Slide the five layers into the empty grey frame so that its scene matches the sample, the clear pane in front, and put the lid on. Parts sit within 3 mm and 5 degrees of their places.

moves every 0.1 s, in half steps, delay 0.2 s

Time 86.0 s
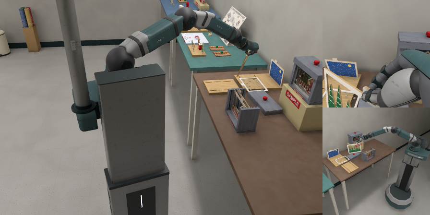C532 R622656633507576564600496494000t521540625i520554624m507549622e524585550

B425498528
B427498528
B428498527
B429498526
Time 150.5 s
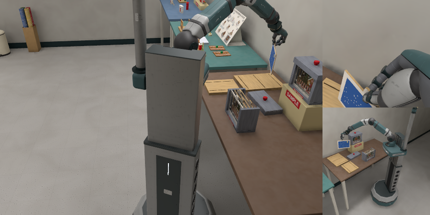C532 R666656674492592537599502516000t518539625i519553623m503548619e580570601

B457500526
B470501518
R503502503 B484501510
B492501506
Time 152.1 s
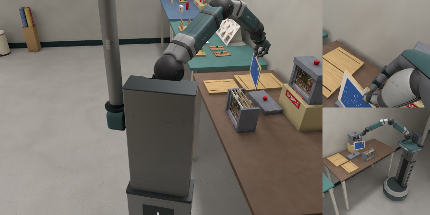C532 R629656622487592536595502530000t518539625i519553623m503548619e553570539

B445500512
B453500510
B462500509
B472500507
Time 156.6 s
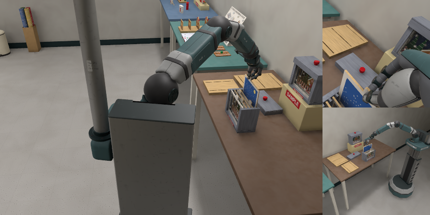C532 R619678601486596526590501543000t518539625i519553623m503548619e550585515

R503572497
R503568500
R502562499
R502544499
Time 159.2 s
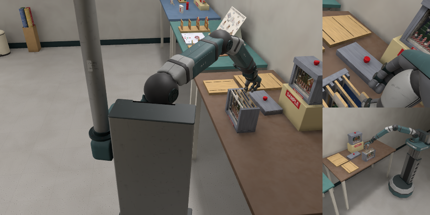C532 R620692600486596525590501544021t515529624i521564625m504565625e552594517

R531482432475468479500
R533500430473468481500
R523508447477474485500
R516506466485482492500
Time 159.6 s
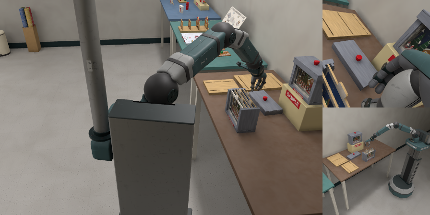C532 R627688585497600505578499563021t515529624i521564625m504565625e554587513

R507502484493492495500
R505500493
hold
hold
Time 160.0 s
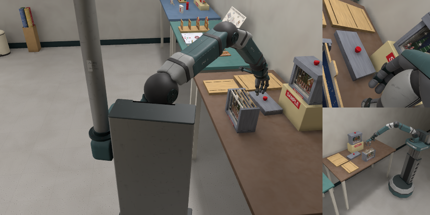C532 R628689582500600500574500567021t515529624i521564625m504565625e555586511

hold
B506500499
B517500496
B530500492
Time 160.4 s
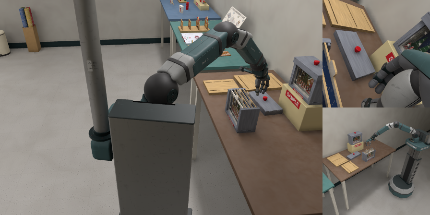C532 R628689582500600500574500567021t515529624i521564625m504565625e555587512

B541499488
B550499486
B558499486
B564499486
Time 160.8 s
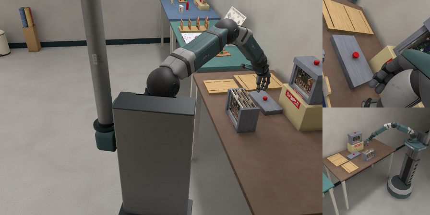C532 R635689594500600500576500565021t515529624i521564625m504565625e560587525

B568499483
B569499483
B567499484
B562499485
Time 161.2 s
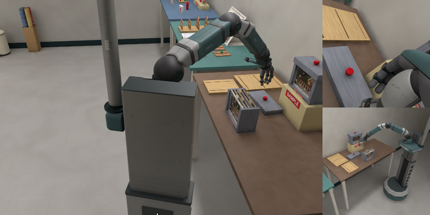C532 R648689618500600500579500561021t515529624i521564625m504565625e568587549

B556499487
B549499489
B539500492
B528500495
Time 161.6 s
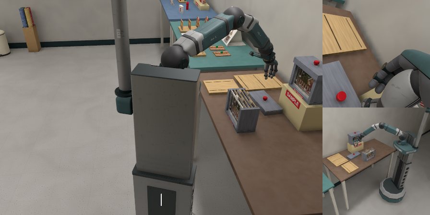C532 R657689633500600500582500558021t515529624i521564625m504565625e576587570

B515500497
hold
hold
hold
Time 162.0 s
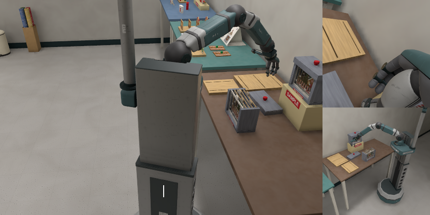C532 R660689638500600500582500557021t515529624i521564625m504565625e579587577

R499500501
hold
hold
hold
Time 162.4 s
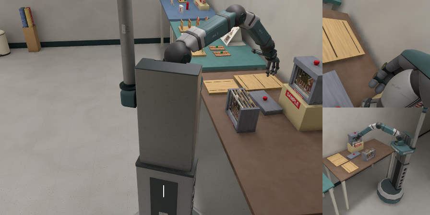C532 R660689638500600500582500557021t515529624i521564625m504565625e579587576

R500514500t500494500i500506500m500506500
R500536500t500485500i500515500m500515500
R503568497
R503594494
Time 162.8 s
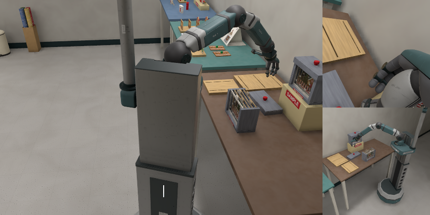C532 R660692638500600500582500557032t515523625i521570625m504571625e579589577

R503612494
R501616499i500501500
R500604500
R499584499
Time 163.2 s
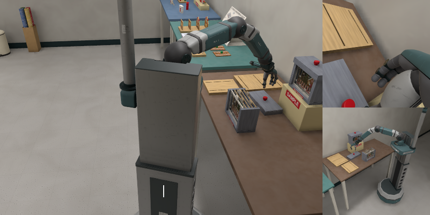C532 R661713637500600500582500557050t515514624i521579625m504580625e583605579

R499564499
R500550500
R500534500
R500524500
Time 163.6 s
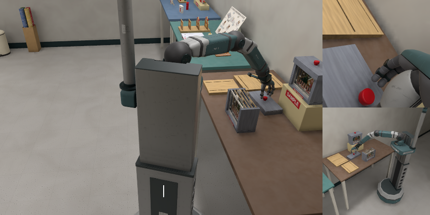C532 R660729637500600500582500557051t515514624i521579625m504580625e583620579

hold
R500504500
hold
hold
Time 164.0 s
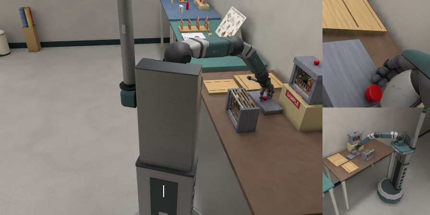C532 R660731637500600500582500557051t515514624i521579625m504580625e583623579

Rt500506500i500495500m500495500
hold
Ri500495500m500495500
Rt500505500i500495500m500495500
Ri500495500m500495500
Rt500504500i500495500m500495500
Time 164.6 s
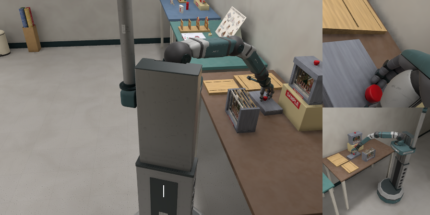C532 R660731637500600500582500557041t515518625i521574625m504574625e583623579

Rt500505500i500495500m500495500
Rt500505500i500495500m500495500
Rt500506500i500495500m500495500
Rt500506500i500495500m500495500
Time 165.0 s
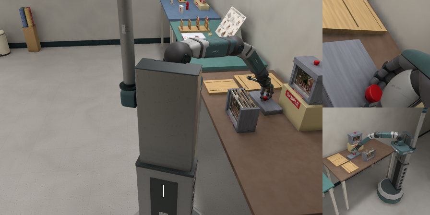C532 R660731637500600500582500557031t515522625i521568625m504568625e583623579

Rt500506500i500499500m500499500
Rt500506500i500501500m500501500
Rt500505499i500496499m500498499
Rt500508497i500492498m500495498
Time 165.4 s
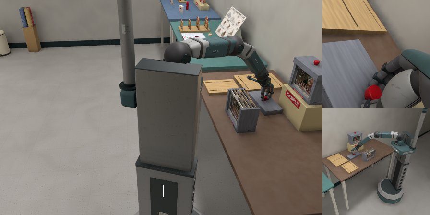C532 R660731637500600500582500557024t515527625i521566626m504566626e583623579

Rt501512496i500488497m500493498
Rt501513496
R499500499t501514496
R494490495
R488478492
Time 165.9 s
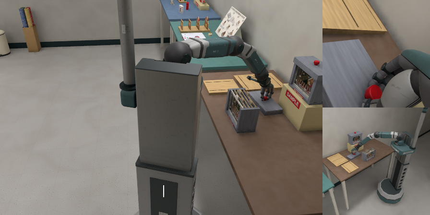C532 R660731637500600500582500557021t515528624i522564625m504564625e583623579

R487458491
R488442492
R494418495
R499398499
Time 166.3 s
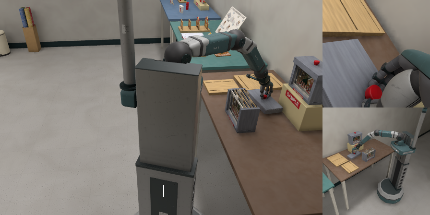C532 R658724635500600500582500557021t515528624i522563626m504564625e583612579

R500378500
R500370500
R497364497
R491366492
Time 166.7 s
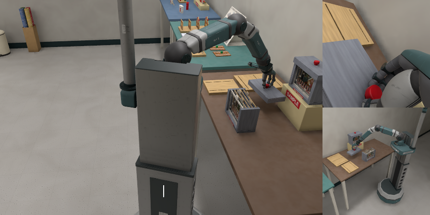C532 R658701635500600500582499557021t515528624i522563626m504564625e580592577

R472380471499502501500
R448398450
R428428428500504500500
R413456414500504500500
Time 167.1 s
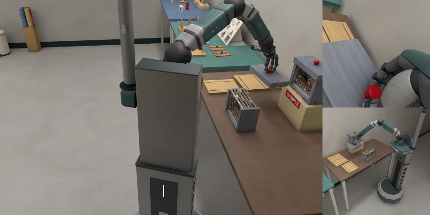C532 R652676630500600500583500556021t515528624i522563626m504564625e573569571

R404484409499504501500
R404504409499504501500
R403522410499506501500
R405536415
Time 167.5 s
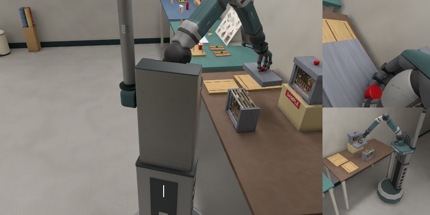C532 R631672609501600501585499553021t515528624i522563626m504564625e562552561

R412542421497504503500
R425542434497504503500
R446534453499504501500
R466522472
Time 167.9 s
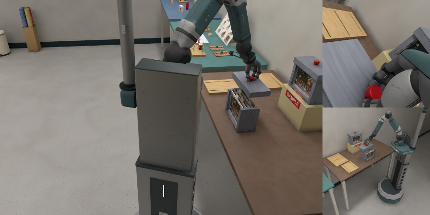C532 R615679596500600500586500551021t515528624i522563626m504564625e558548557

R485510486
R496502496
hold
hold
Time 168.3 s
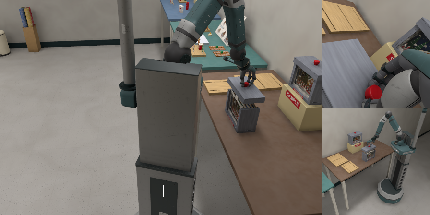C532 R611682592500600500586500550021t515528624i522563626m504564625e559548557

B501500499
B506500493
B513500484
B515500482
B509500489
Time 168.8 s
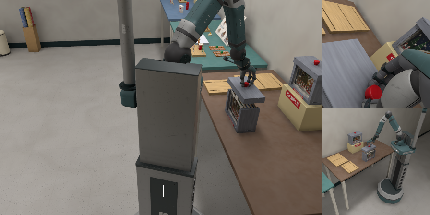C532 R612682592500600500587500549021t515528624i522563626m504564625e560548558

hold
hold
hold
Rt502513497i499490497m501495498
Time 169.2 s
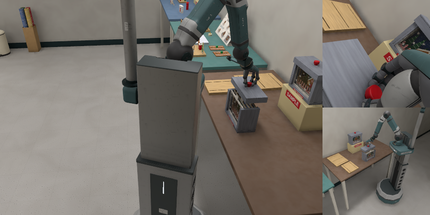C532 R615682592500600500588500547021t515528624i522563626m504564625e562548559

hold
hold
R497498497
R493504499500500500500
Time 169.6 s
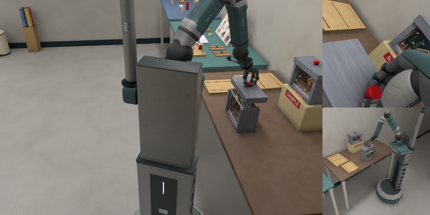C532 R615682593500600500588500547021t515528624i522563625m504564625e561548559

R487512500
R480524496499500502500
R478532495
R487532497499500502500
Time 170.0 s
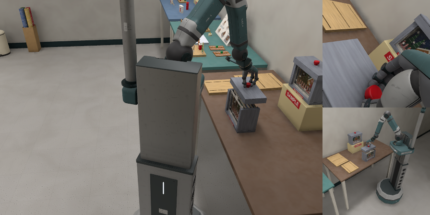C532 R613684592500600500588500547021t515527624i522563625m504563625e562549560

R494526500
R499514502500500500500
hold
hold
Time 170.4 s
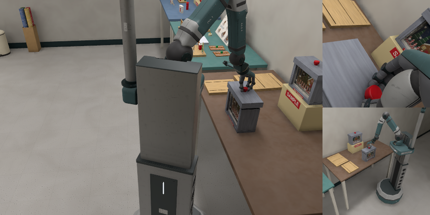C532 R610690592498600500588501548021t515527624i522563625m504563625e566553563

R501502498499500502500
R503508500
R502510501
R500510500
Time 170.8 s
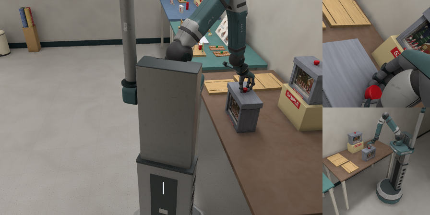C532 R611691592498600500588502548021t515527624i522563625m504563625e567553563

R500510500
R500510500
R500508500
R500506500
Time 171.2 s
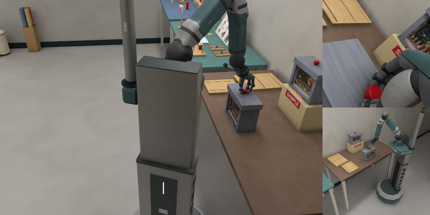C532 R611693592498600499588502548021t516527624i522563625m504563625e568555564

hold
hold
R500500497
hold
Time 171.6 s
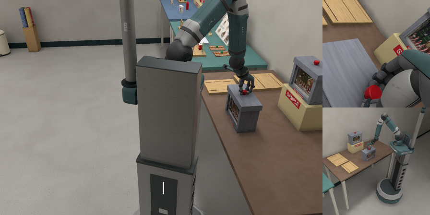C532 R611694592498600500588502548022t516527625i522564625m504564625e569556564

R500502497t501511498i499493498m500497499
Rt500504499i500498499m500499499
Rt500499500i500501500m500501500
Rt500497500i500503500m500503500
Rt500495500i500505500m500505500
Rt500485499i500518500m500516500
Rt499488499i499520499m500514500
Rt499493500i499519499m500511500
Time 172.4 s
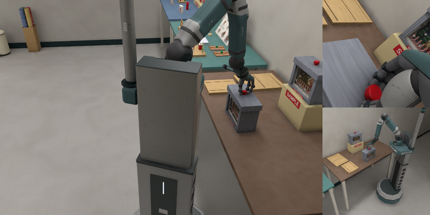C532 R611694592498600500588502548034t516521625i522569625m504570625e569556564

R502502501i499511499m500506500
Ri500500501
Ri500494501
Ri500493501
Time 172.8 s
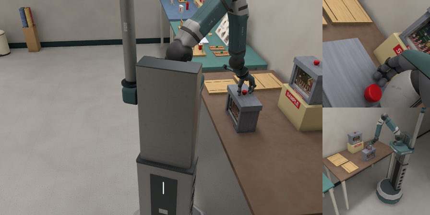C532 R611694592498600500588502548055t515513625i521587625m504580625e569556564

R500500500i500494500
R500492500i500495500m500501501
R498480499i500496500m500499501
R500462500i500499500m500497500
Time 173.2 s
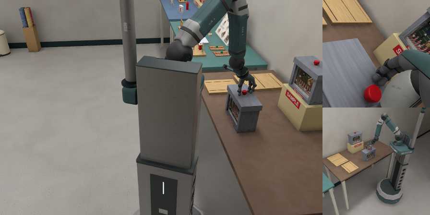C532 R611694592498600500588502548053t515514625i521580625m504583625e568555564

R499448502i500501500
R499426502
R500410500
R500408500
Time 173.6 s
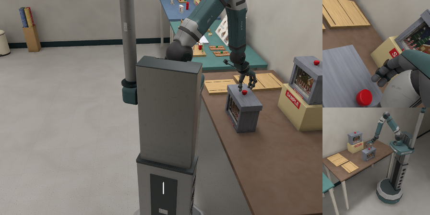C532 R611683592498600500588502548051t515513625i521579625m504580625e561548560

R500418500
R500440500
R502464501
R502484501
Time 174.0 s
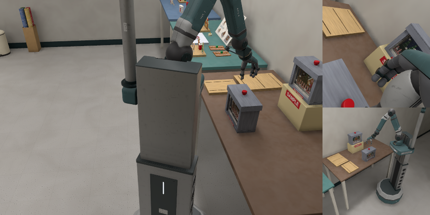C532 R611666592498600500588502548051t515513625i521580625m504580625e548538553

hold
hold
hold
hold
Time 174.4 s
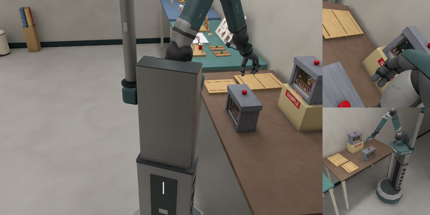C532 R611664592498600500588502548051t515513625i521580625m504580625e546537552

hold
hold
hold
hold
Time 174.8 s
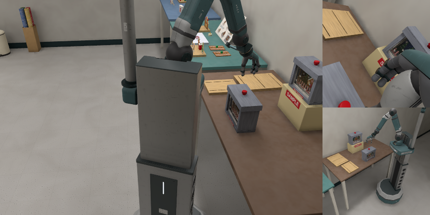C532 R611664592498600500588502548051t515513625i521580625m504580625e546537552

hold
hold
hold
hold
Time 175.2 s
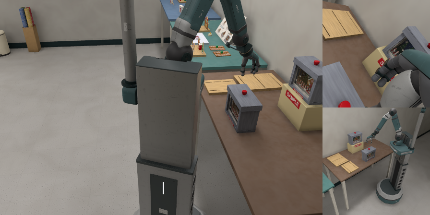C532 R611664592498600500588502548051t515513625i521580625m504580625e546537552

done
